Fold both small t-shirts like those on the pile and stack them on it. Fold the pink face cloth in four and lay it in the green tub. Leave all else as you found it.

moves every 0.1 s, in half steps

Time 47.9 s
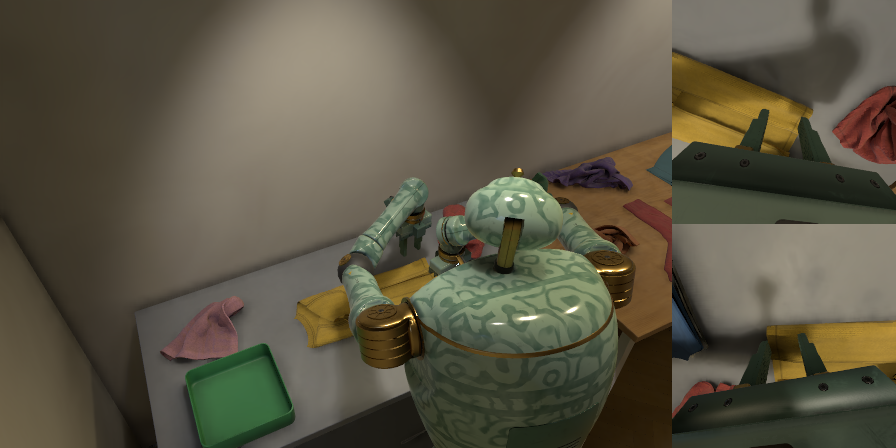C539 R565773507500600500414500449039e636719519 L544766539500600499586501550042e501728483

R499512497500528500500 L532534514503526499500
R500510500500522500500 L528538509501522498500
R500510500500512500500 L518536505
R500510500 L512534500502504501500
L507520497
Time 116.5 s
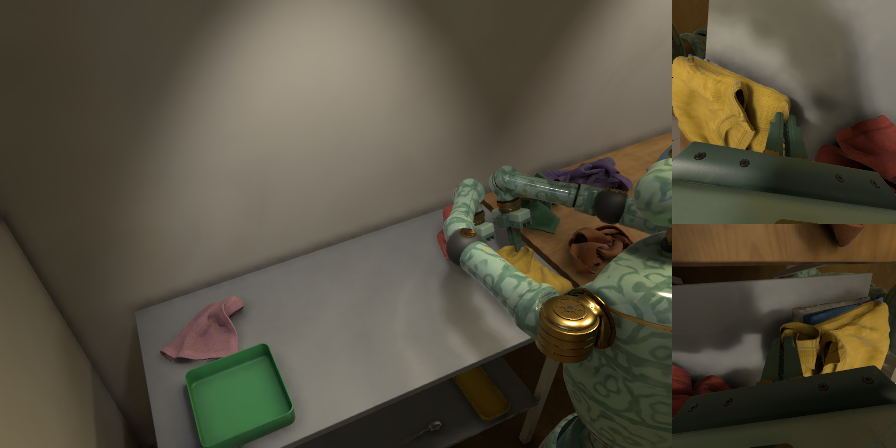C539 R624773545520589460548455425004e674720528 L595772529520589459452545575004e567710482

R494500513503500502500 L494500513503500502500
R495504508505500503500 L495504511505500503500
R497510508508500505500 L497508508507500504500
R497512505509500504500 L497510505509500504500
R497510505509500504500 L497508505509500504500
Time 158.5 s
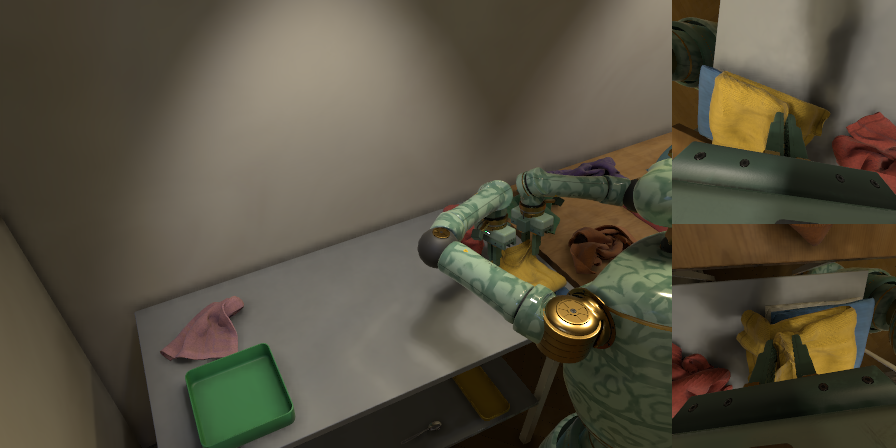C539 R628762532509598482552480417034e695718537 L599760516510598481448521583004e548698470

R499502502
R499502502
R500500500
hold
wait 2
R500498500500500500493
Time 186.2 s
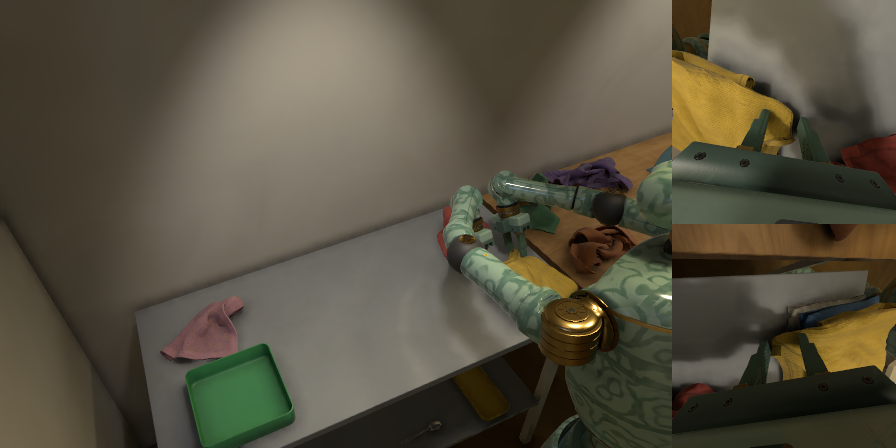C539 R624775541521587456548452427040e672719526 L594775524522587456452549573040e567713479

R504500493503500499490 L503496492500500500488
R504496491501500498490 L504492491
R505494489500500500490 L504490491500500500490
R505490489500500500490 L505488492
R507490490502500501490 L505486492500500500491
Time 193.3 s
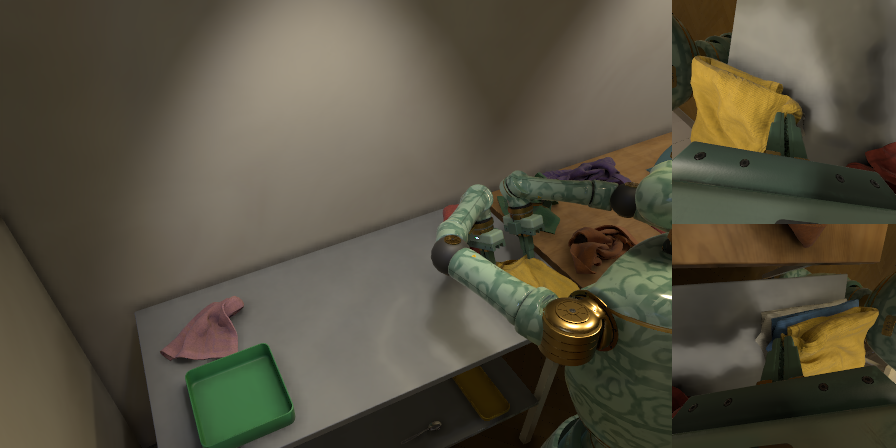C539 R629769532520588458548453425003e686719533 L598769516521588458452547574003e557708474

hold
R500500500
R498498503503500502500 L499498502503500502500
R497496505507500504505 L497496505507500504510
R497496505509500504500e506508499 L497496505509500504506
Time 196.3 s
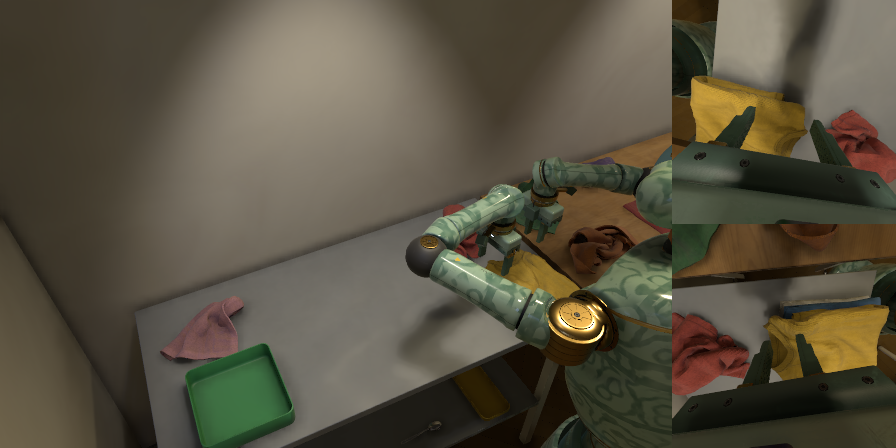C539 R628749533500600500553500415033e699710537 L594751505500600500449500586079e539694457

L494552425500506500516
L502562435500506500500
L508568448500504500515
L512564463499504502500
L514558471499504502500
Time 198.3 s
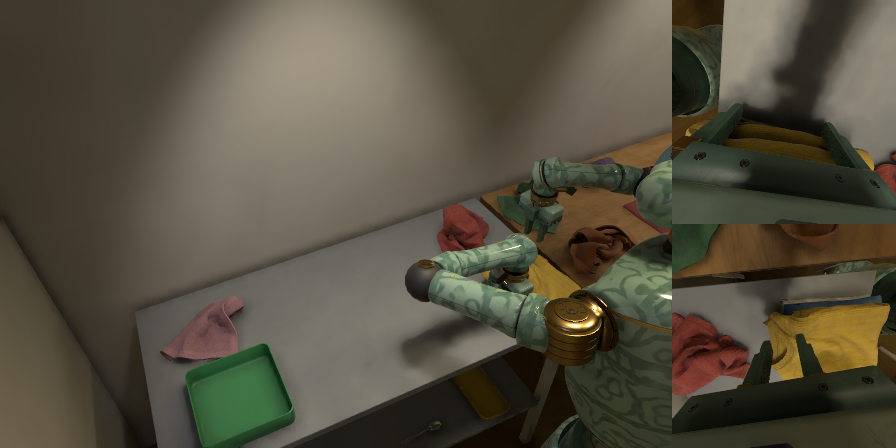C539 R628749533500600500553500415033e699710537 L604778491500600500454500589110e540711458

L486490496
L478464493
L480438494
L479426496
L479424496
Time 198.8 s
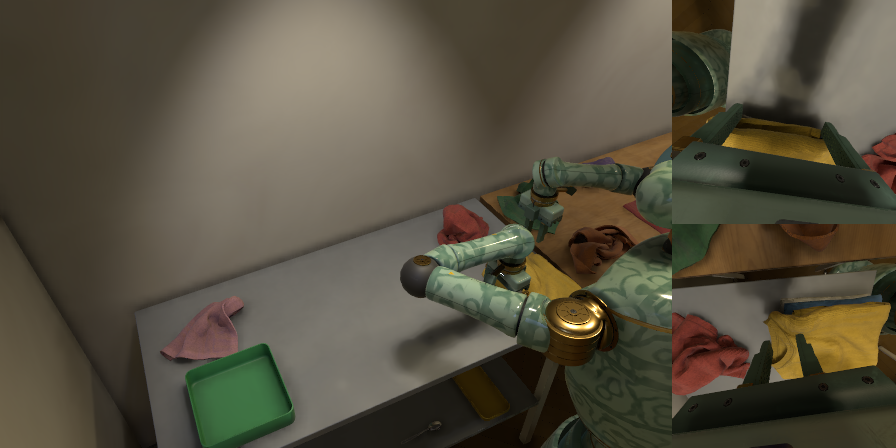C539 R628749533500600500553500415033e699710537 L599767491500600501454499589110e536704454

L478424497
L481430497
L489454498
hold
L500498500
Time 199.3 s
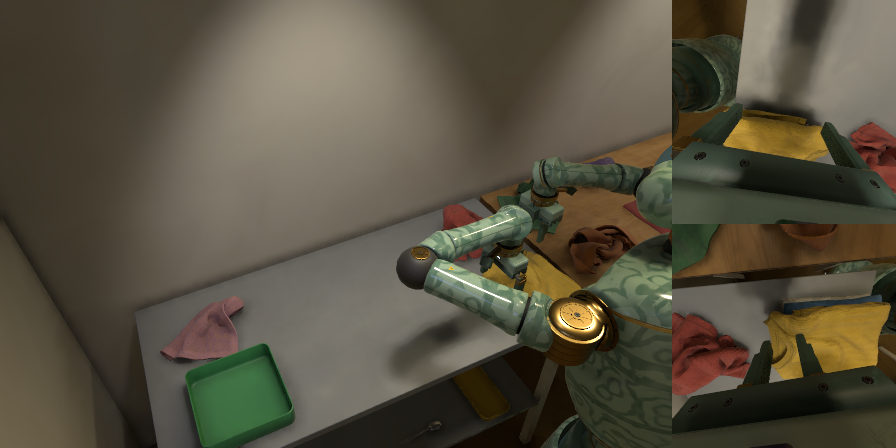C539 R628749533500600500553500415033e699710537 L595754490500600500454499589110e534694451

hold
R502498494500500500496
R509496475497500498500
R515496452493502496496e504496501
R517494437493504496500
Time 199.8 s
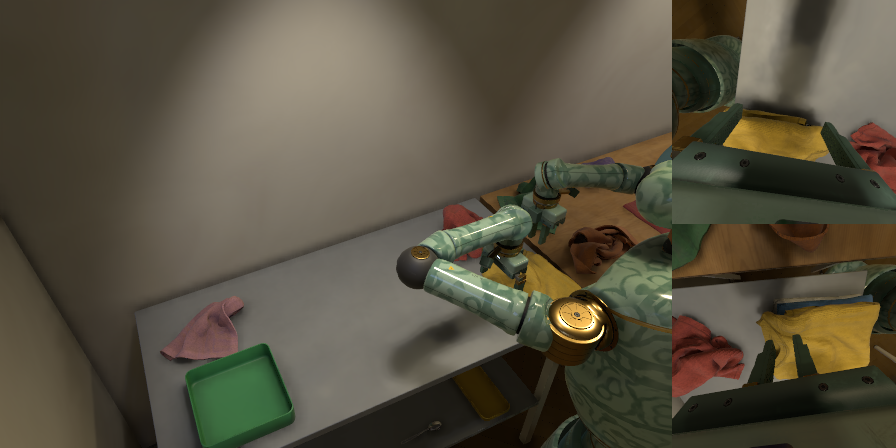C539 R630749528501600498552497415025e699709538 L595754490500600500454500589110e534694451

R519494427491504496497
R524494420491502496500
R525496414492502495496
R527496408492504495500e493490500
R527500401490504493496e487496498
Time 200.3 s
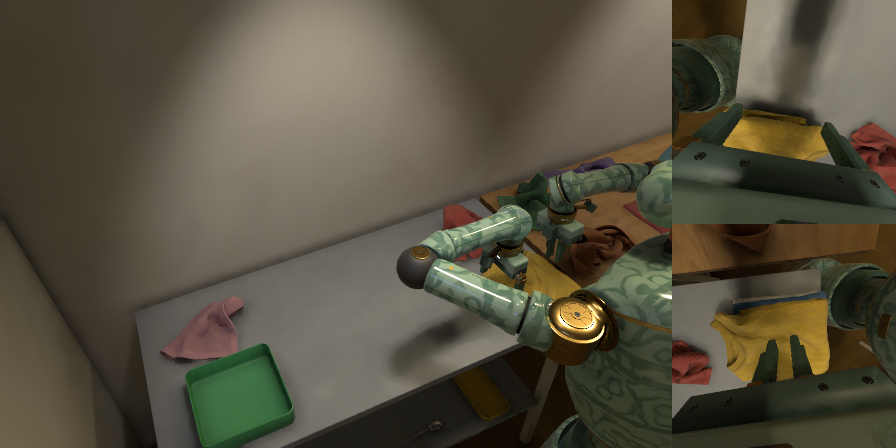C539 R635748507505599491549490414018e699705538 L595754490500600500454500589110e534694451

R527506401490502493500e481502497
R527510401490502493497e476506496
R526520402491504496500
R524532408491504496500
R521548421489502495500
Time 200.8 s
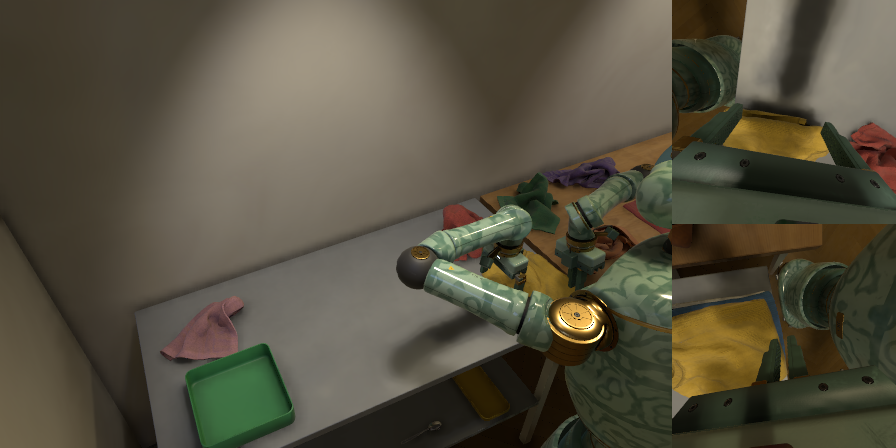C539 R642752482509598483546481413011e693708536 L595754490500600500454500589110e534694451

R513560439490502493496e482564483
R507570457492504495500
R503570473491504496495
R503566485491502496500
R500560493491502496500
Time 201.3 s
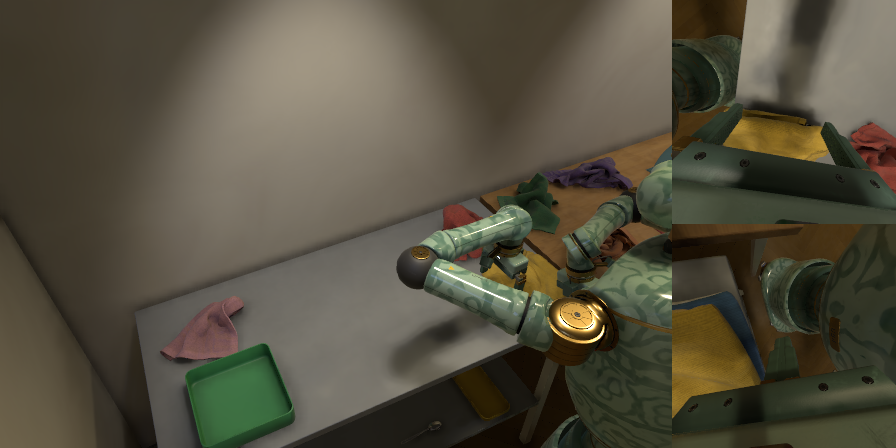C539 R644769472513596475543471414000e692725532 L595754490500600500454500589110e534694451

R497558501e517554482
R496552507e515548484
R495534511
R493512514
R492500516
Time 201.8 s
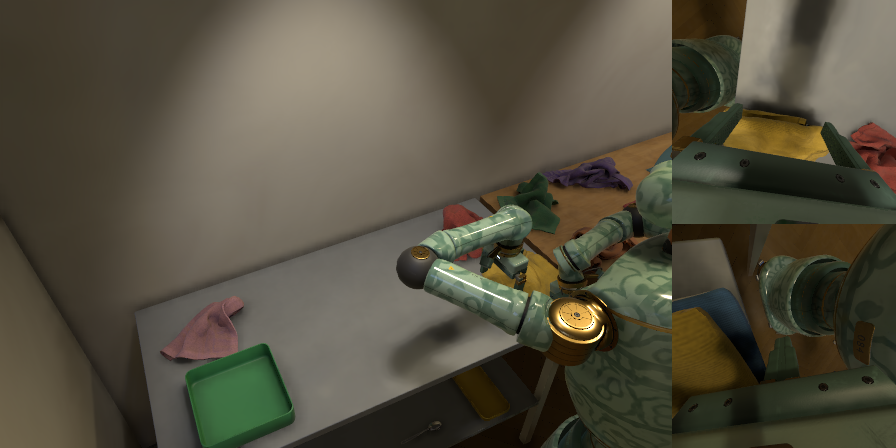C539 R643780474514595472542469415000e695734529 L595754490500600500454500589110e534694451

R492498516
R492500516
R490500515
R492498516
R492498516
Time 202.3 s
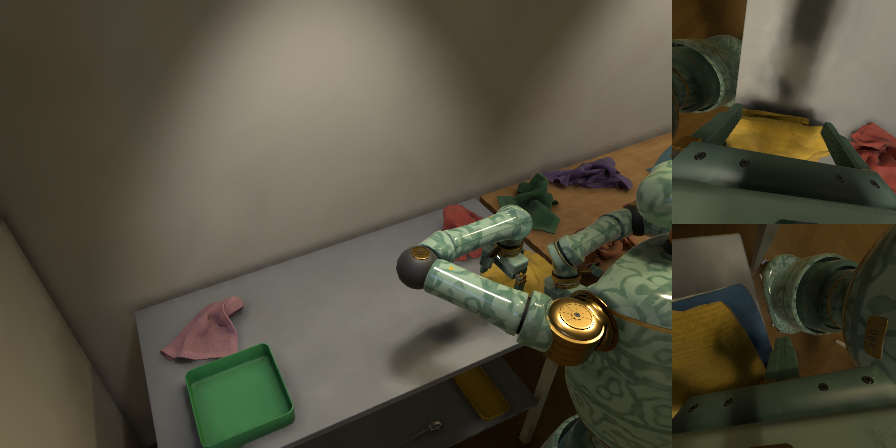C539 R640780479514595472542469415000e695733530 L595754490500600500454500589110e534694451

R492500516
R492500516
R492500516
R494500513
R501498498
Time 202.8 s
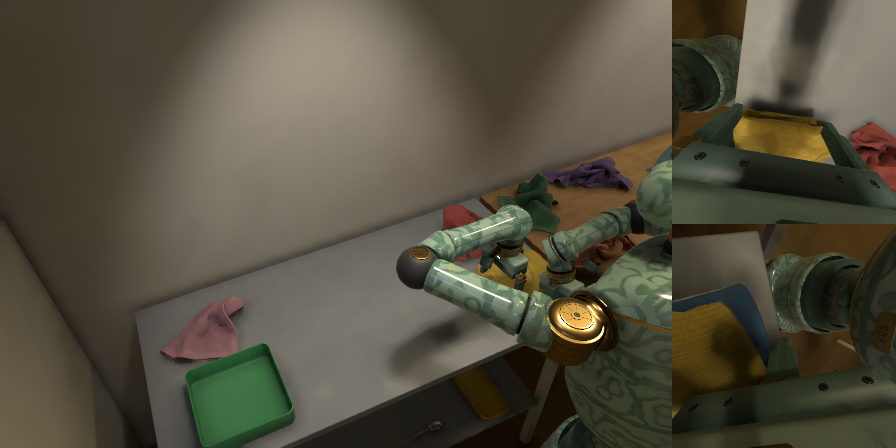C539 R638780483514595472542469415000e695732530 L595754490500600500454500589110e534694451

R508496484
R515494474
R515488474e498500499
R509466482e494482506
R504442493e488460514
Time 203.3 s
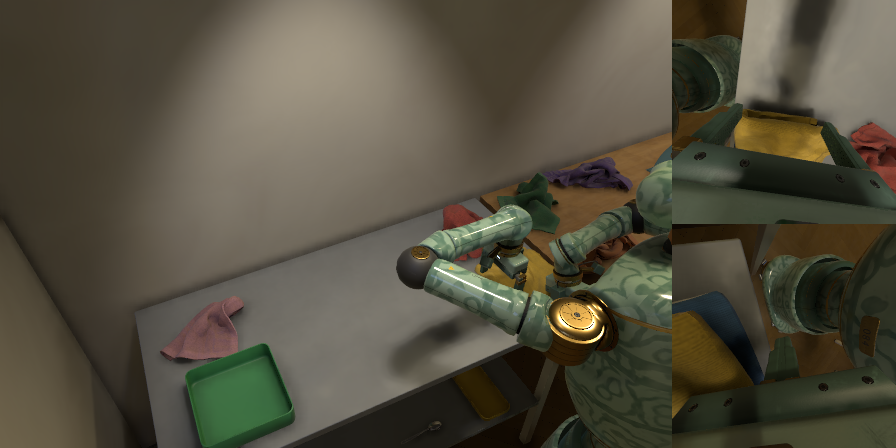C539 R641777478514595473542469415000e695730531 L595754490500600500454500589110e534694451

R503430499e488446518
R501430503e489444517
R499436516506500502500e495442516
R498442532511502505500
R497444541514500507500
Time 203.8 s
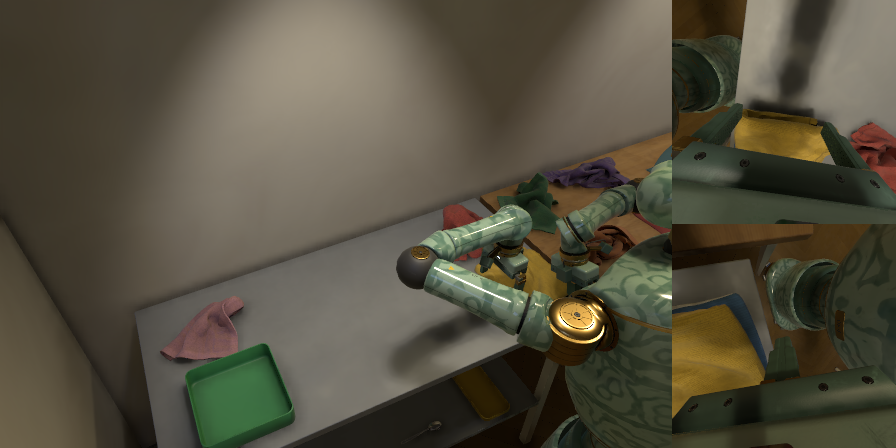C539 R641759481512596476542474413000e693716535 L595754490500600500454500589110e534694451

R496444543514500507500
R496444543514500507500
R496448538513500506500
R498466525508500503500
hold
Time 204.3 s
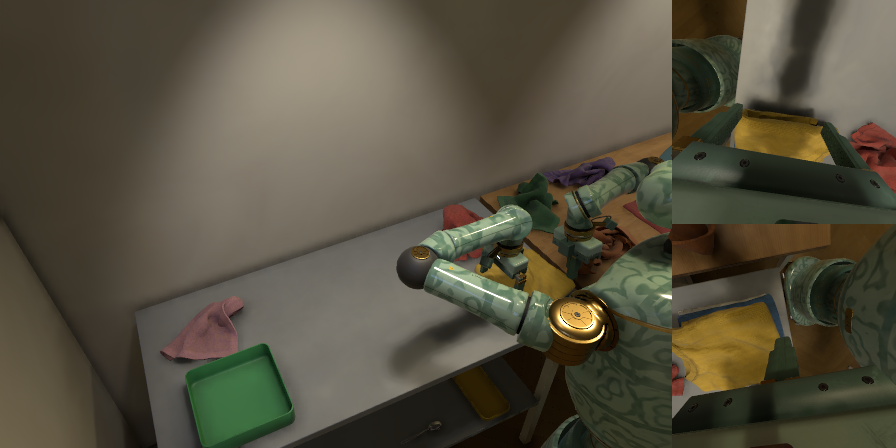C539 R640746491506599487543486411000e696702538 L595754490500600500454500589110e534694451

hold
hold
hold
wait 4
B501502500
B504507499
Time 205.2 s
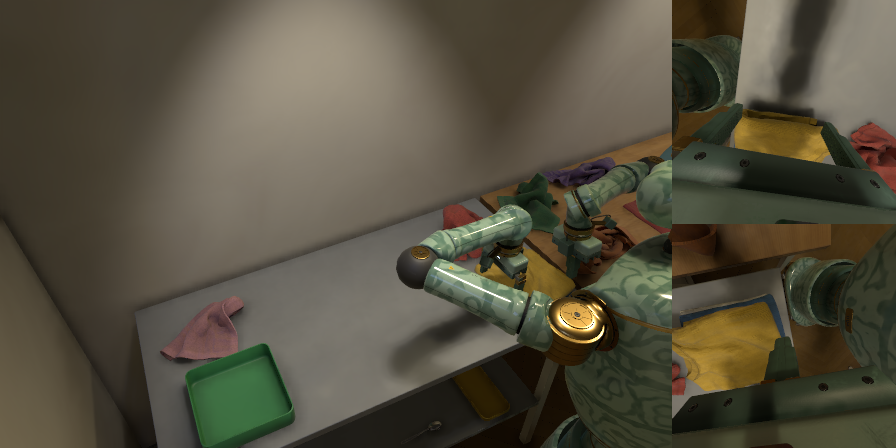C539 R640746491506599487543486411000e696702538 L595754490499600500454500589110e534694451

B509515497
B514523495
B518530494
B521534494
B522537494
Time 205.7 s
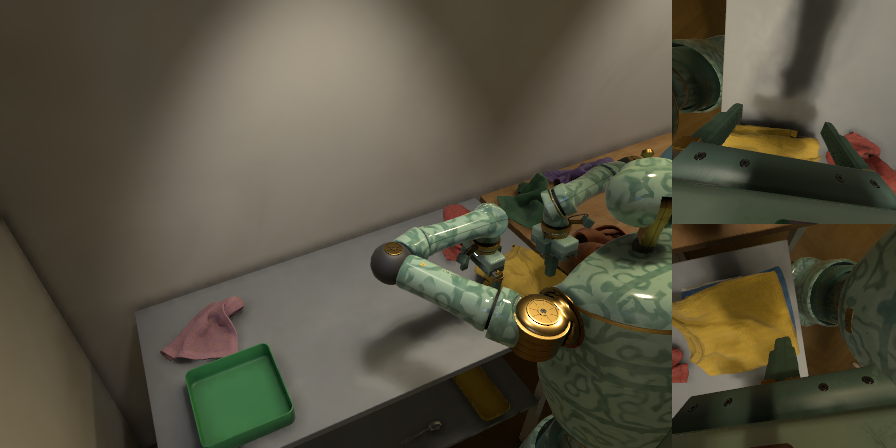C539 R625746494506599487541486410000e684702539 L580754493500600500456500590110e520694455

B522537493
B522536493
B520533494
B517529495
B514523496
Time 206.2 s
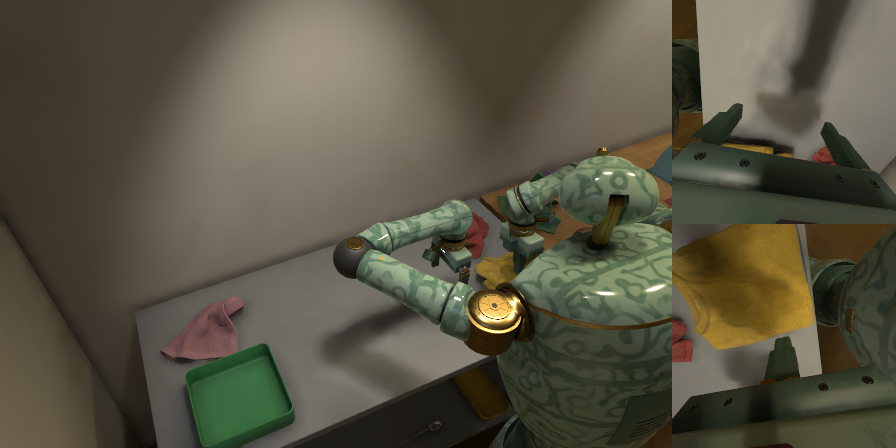C539 R606746497506599487539486409000e666702541 L561754498500600500458500591110e501694460

B509515497
L503498499500502500500
hold
L504498498500500500500
hold
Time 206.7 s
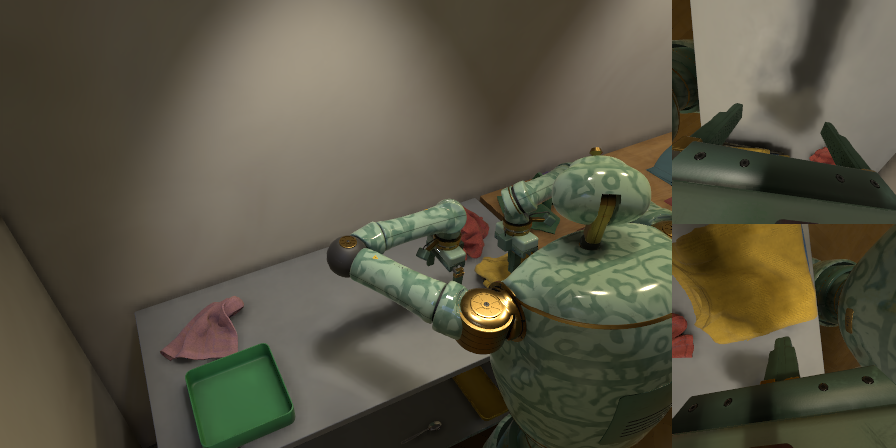C539 R604746497506599487539486409000e662702541 L559754498500600500459500591110e496694461

hold
hold
hold
R513492513502506501510 L505494518500504500492
R526484529504510501500 L507490536500508500484
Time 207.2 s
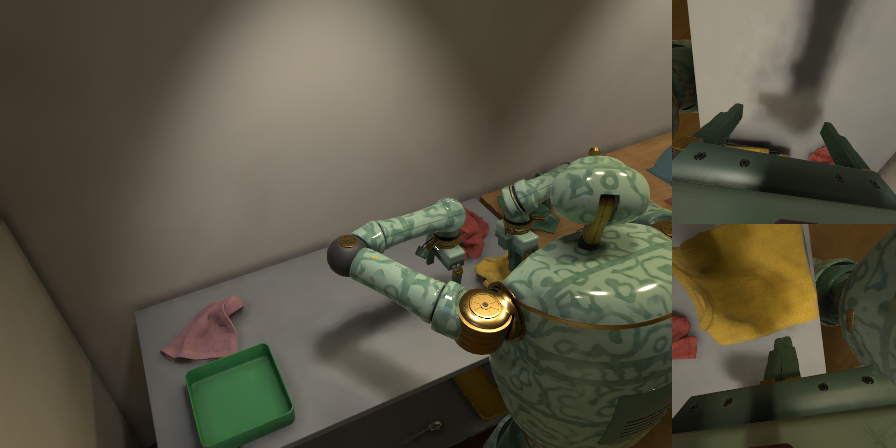C539 R605745499505599488537487408010e664701541 L559753501500600500460500592095e497694462

R537478541504514501500 L512488551500510500500
R540476545504514501505 L513490556500510500493
R541474551504514501500 L513492561500510500500
R542472556504512501505 L514492566502510501492
R545470563504514501500e565486492 L517494573502510501500
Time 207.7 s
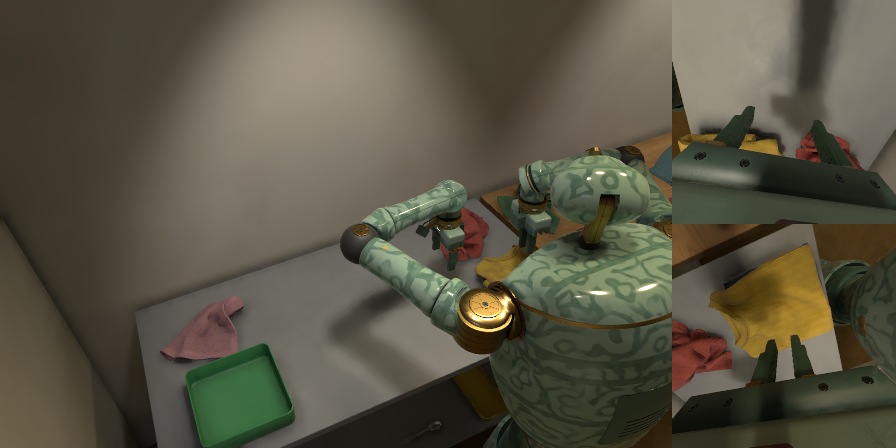C539 R616739513503600491526491404020e680695542 L563751517500600500469500595079e504694471

R544470567504514501504 L517498576502510501492
R542472571504514501500 L519506577500510500500
R539472576506512499505 L519512577501510498492
R534472575506512499500 L521520574503508499500
R529474576504514501505 L521526571502510501492
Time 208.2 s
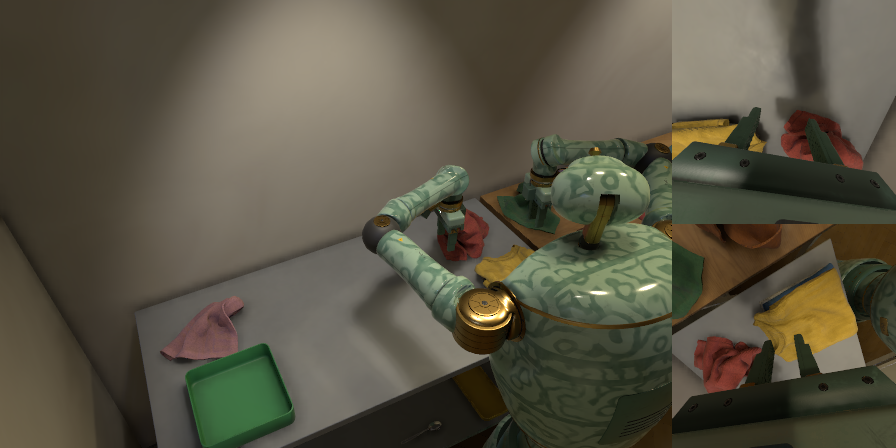C539 R626732532502600494514494401034e695692538 L568754536500600499477501597055e517698482

R522476576504514501500 L522532565502510501500
R516480575504514501505 L520538556502510501493
R509484570507514500500 L519544548503510499500
R503486564507514500505 L517544540503510499492
R498488558506512502500 L515542532502510501500
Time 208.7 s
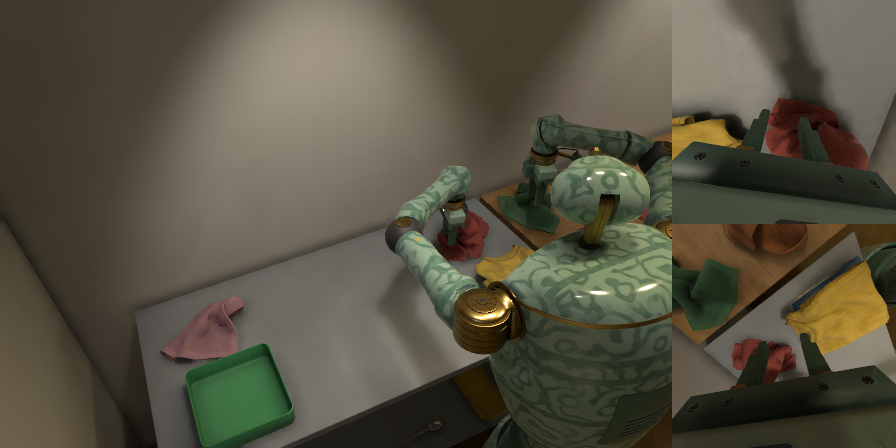C539 R629727550501600498501498400044e698690537 L573765550500600499487501599040e531706490

R495492552504512501500e484508506 L512538525502508501500
R496496528504508501500e491506503 L507522512
R497498508e497500501 L502508504502502501500
hold
R501500498500500500500
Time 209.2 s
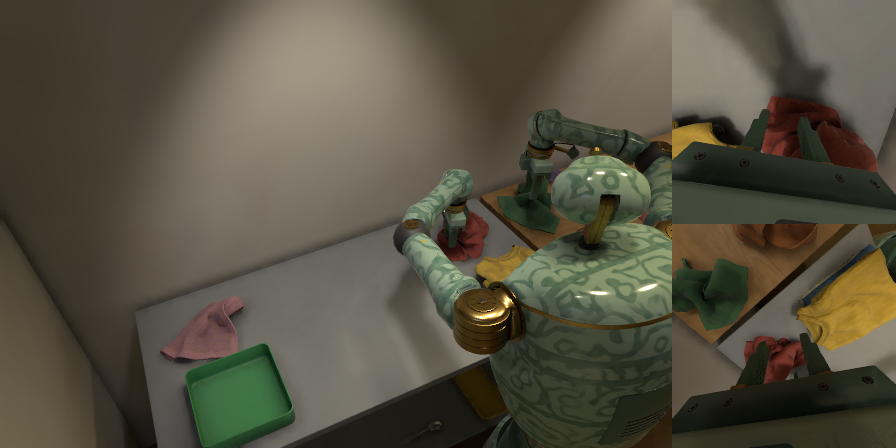C539 R628726556500600500496500400044e696690538 L574769552499600500490500599040e536709491

hold
L498502499
L500516500
L502534501
L501544503
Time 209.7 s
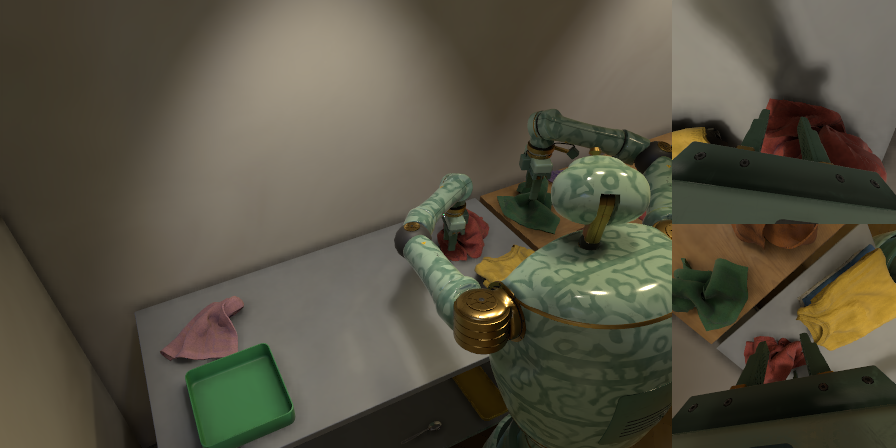C539 R628727556500600500496500400044e696690538 L574774553499600500490500599040e537711491

L499546504
L501546503
L501542503
L501528503
L500514500
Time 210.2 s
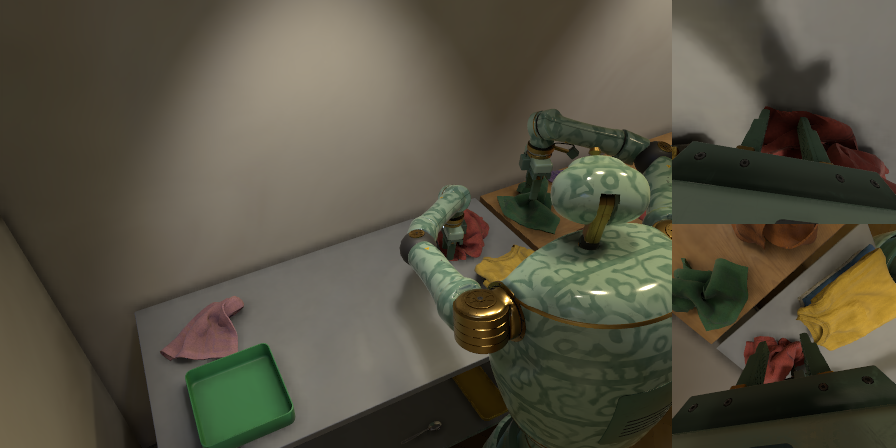C539 R628727556500600500496500400044e696690538 L574783554500600500490500599040e540718491

L500504500
L499502502500500500495
L499502504
L499502504500500500490
L498502503
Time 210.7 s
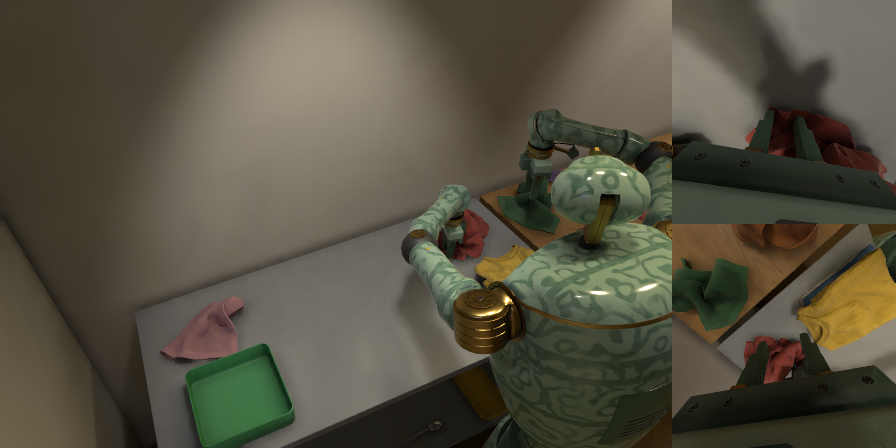C539 R628727556500600500496500400044e696690538 L574783555500600500490500599029e541718491

L498502503500500500495
L499502504
L499502504500500500494
L499502504
L499502504500500500494
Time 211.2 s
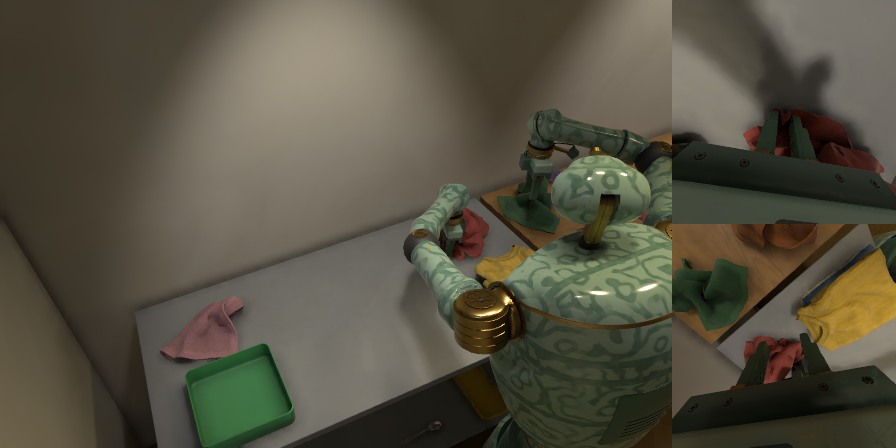C539 R628726556500600500496500400044e696690538 L574783556500600500490500599012e542718491

L499502504
L498502503500500500496
L498502503
L499502504
hold
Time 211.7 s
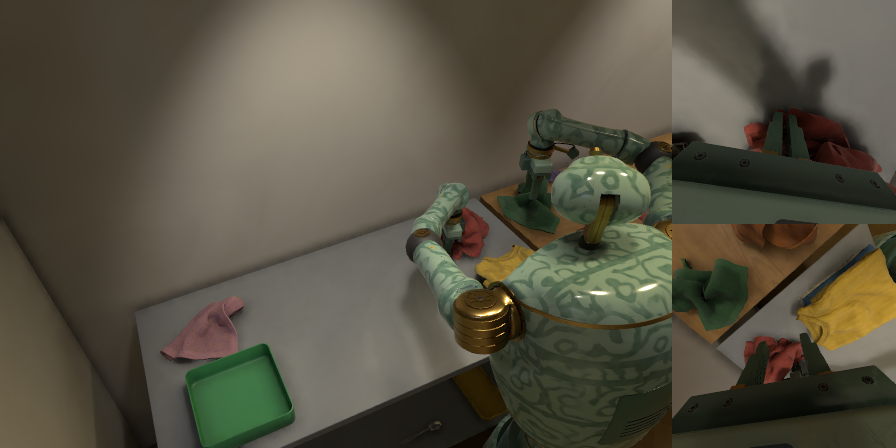C539 R628726556500600500496500400044e696690538 L574783557500600500490500600006e544718492

hold
hold
L498502499500500500495
hold
hold
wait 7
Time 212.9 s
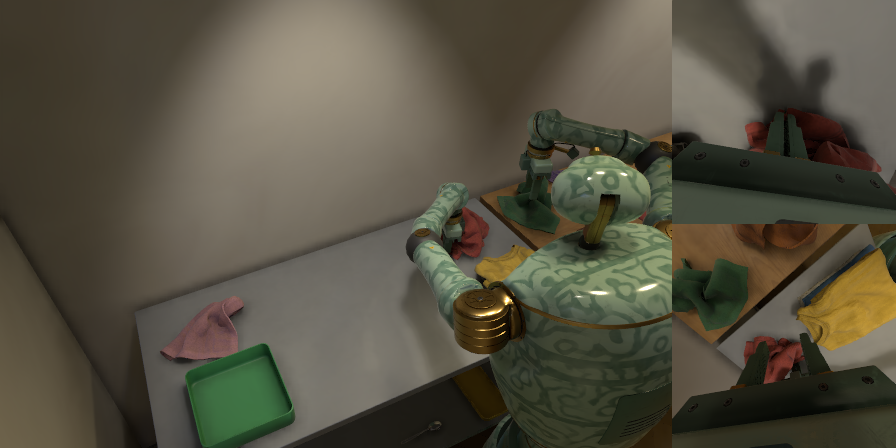C539 R629726556500600500496500400044e696690538 L574783557500600500490500600004e544718492

L498484499504498501500
L497464498512496500500
L493448496516496498500
L494444491516498498500
L493440493516498498500
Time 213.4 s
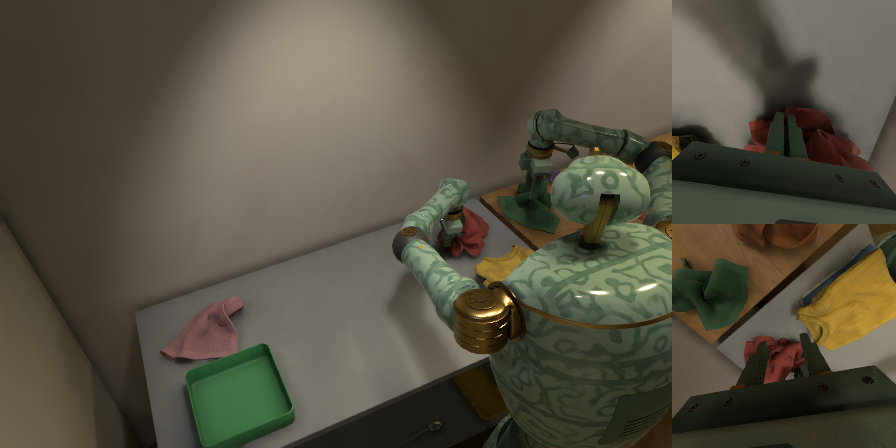C539 R628726556500600500496500400044e696690538 L573775557500599510488490599004e534714490

L493440493513498499500
L491434492513498499500
L489432491514498500500
L488430490516496498500
L488426490516496498500
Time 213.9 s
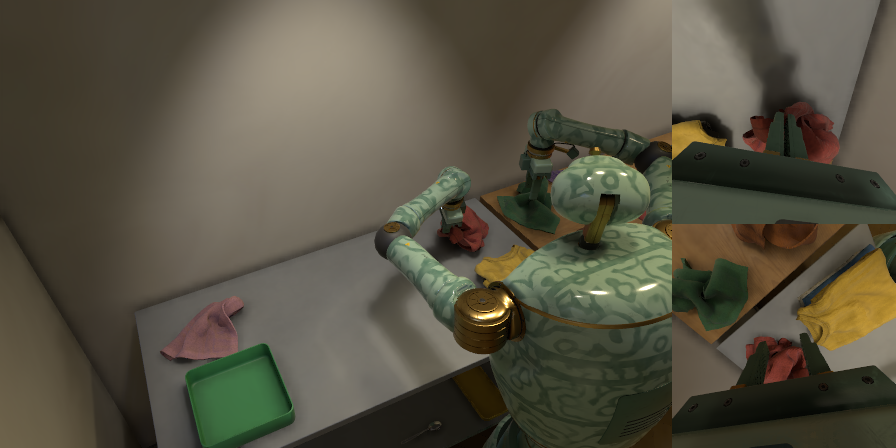C539 R628727556500600500496500400044e696690538 L570758555501597524486477596004e523706486

L486426488513498499500
L486422488513498499500
L484420487516498498500
L484418485516498498500
L480418482514498500500
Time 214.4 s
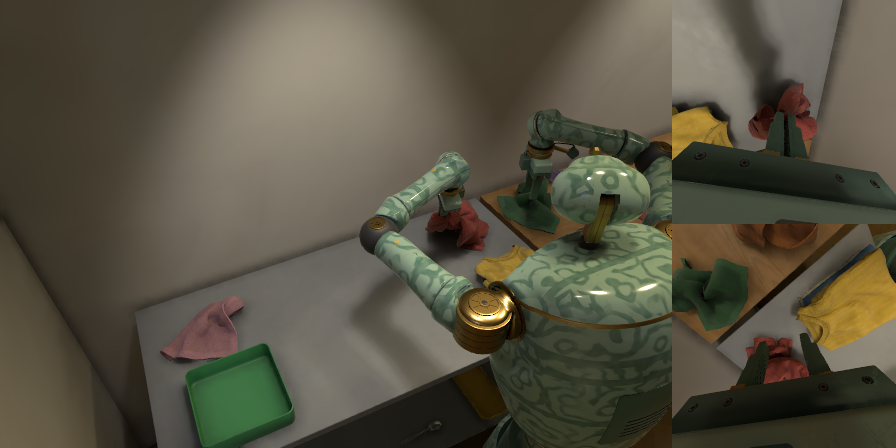C539 R628727556500600500496500400044e696690538 L566738551502593536483465592004e514696480

L479416484514498500500
L478416483514496497500
L477414480514496497500
L475412479514498500500
L474414481514498500500
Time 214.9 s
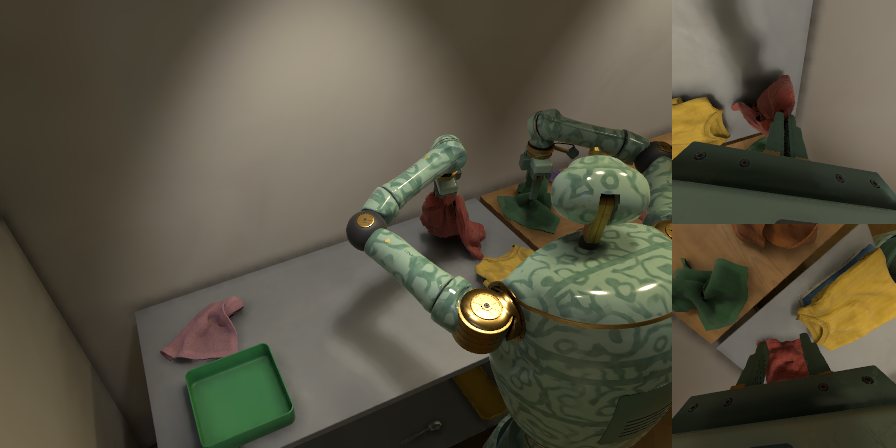C539 R628727556500600500496500400044e696690538 L560716547502588548481453586004e507685473

L474414481516498498500
L474416478516498498500
L472416477514496500500
L470416476514496500500
L470416476516498498500
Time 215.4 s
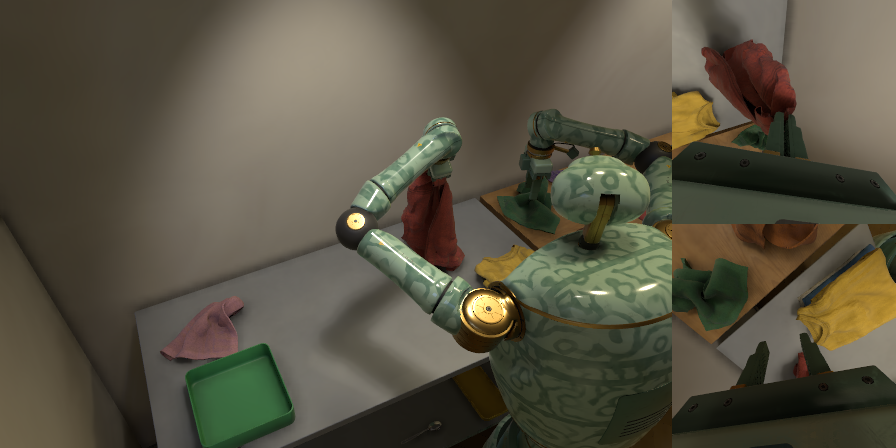C539 R628727556500600500496500400044e696690538 L553694542501580559478442579004e502676464

L469420475516498498500
L467422474516498498500
L468426472514498500500
L468426472514496500500
L468428472516496498500
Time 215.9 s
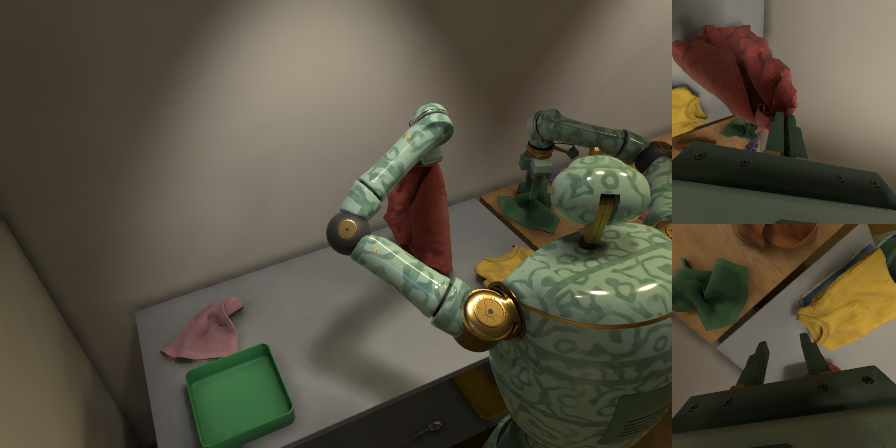C539 R628727556500600500496500400044e696690538 L545674535501572570476433570004e498671454

L468432472516498498500
L466438471516498498500
L466440471514496500500
L469442470514496500500
L469446470516496498500
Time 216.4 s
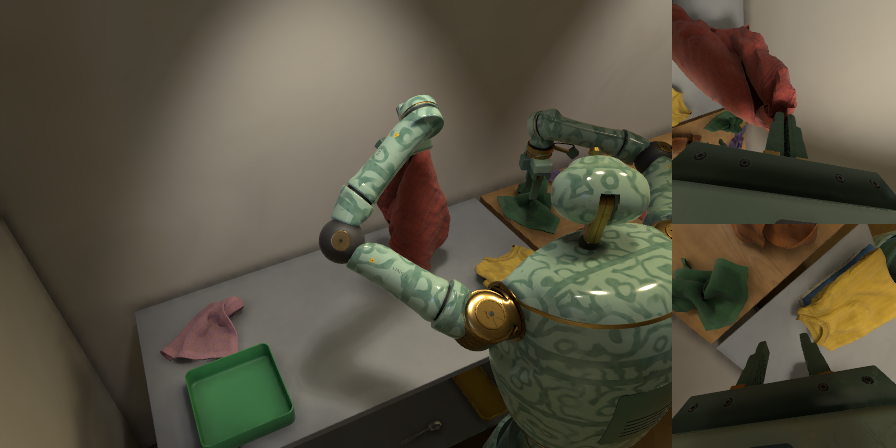C539 R628727556500600500496500400044e696690538 L536658528499562579473424560004e495668446

L469452470516498498500
L469456470516498498500
L471458471516498498500
L473460472514496500500
L476466475514496500500
